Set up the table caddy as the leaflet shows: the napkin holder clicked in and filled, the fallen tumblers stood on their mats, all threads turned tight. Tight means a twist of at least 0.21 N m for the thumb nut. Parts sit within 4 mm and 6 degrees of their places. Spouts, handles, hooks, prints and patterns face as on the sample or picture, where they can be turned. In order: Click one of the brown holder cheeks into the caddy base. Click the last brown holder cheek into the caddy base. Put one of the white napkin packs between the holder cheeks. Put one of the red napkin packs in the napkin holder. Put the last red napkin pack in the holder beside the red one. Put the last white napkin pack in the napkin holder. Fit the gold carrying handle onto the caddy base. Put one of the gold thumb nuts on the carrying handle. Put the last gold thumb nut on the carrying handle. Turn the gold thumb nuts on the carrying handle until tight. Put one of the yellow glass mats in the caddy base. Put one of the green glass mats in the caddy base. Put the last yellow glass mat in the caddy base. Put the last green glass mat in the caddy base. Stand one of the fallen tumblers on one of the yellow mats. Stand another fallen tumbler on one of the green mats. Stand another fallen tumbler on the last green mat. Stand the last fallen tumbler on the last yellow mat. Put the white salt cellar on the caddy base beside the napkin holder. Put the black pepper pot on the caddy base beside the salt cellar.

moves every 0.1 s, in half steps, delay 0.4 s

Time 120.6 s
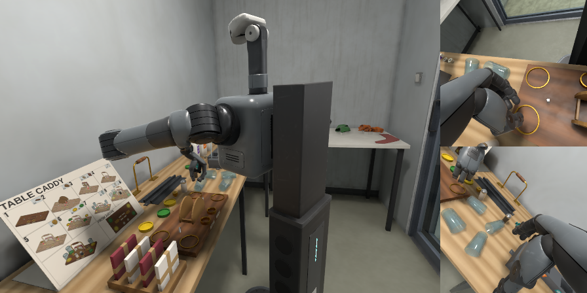C516 R529579571500600500400500503096t517488622i529606624m506607625r482607621e623558524 L465610499481595476418471450015t517468622i525436623m506436623r487460566e416543421

L481484532517466500500
L477484530516466499500
L474482530516466499500
L474480530516466499500
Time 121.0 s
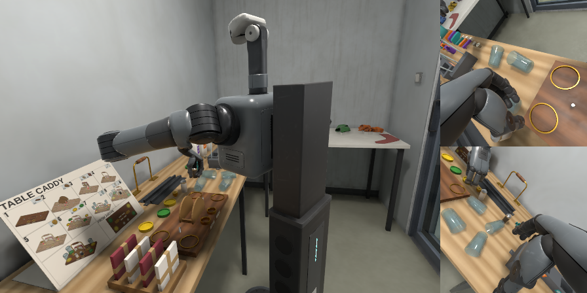C516 R529579571500600500400500503096t517488622i529606624m506607625r482607621e623558524 L462607507485597482435477428024t517474624i525433624m506433624r487460567e416544419

L475480527518468498500
L472478526517468496500
L470476523518466495500
L469476521518466495500
